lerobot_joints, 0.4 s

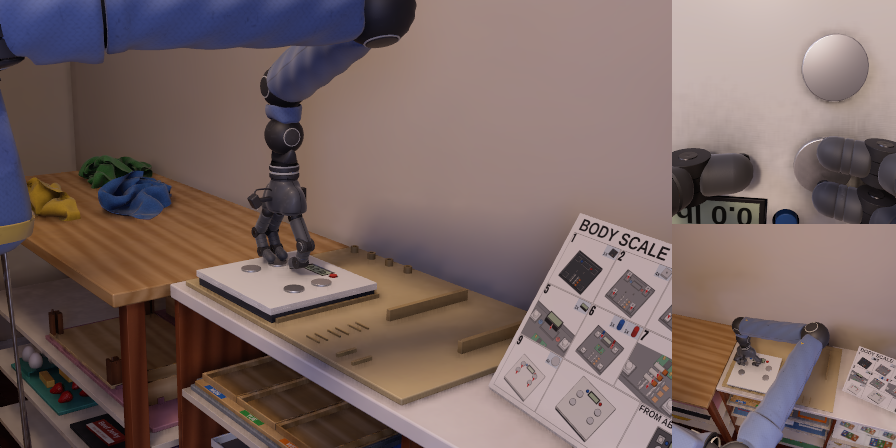R joints 94 18 -113 100 -69 -1 81, 716 6 50, 0 -1 -100, -1 100 -1, 37, tips 0 -30 159, 15 29 161, -15 29 161. Torso joints 805. Base. Camera -240 -1405 588, 59 77 -26, 80 -61 2
{"j1.pos": 93.6, "j2.pos": 17.5, "j3.pos": -112.9, "j4.pos": 99.6, "j5.pos": -68.8, "j6.pos": -0.7, "j7.pos": 80.7, "grip.pos": 24, "thumb_x.pos": 0.0, "thumb_y.pos": -30.3, "thumb_z.pos": 158.6, "index_x.pos": 15.2, "index_y.pos": 29.1, "index_z.pos": 160.6, "middle_x.pos": -15.2, "middle_y.pos": 28.9, "middle_z.pos": 160.6, "t1.pos": 805.1, "forward.pos": 0.0, "left.pos": 0.0, "turn_left.pos": 0.0}

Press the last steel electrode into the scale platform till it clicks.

{"j1.pos": 100.6, "j2.pos": 18.8, "j3.pos": -113.8, "j4.pos": 106.9, "j5.pos": -69.1, "j6.pos": 3.5, "j7.pos": 86.1, "grip.pos": 43, "thumb_x.pos": 0.0, "thumb_y.pos": -43.7, "thumb_z.pos": 170.3, "index_x.pos": 15.2, "index_y.pos": 43.8, "index_z.pos": 172.9, "middle_x.pos": -15.2, "middle_y.pos": 43.3, "middle_z.pos": 172.8, "t1.pos": 804.9, "forward.pos": 0.1, "left.pos": 0.0, "turn_left.pos": 0.0}
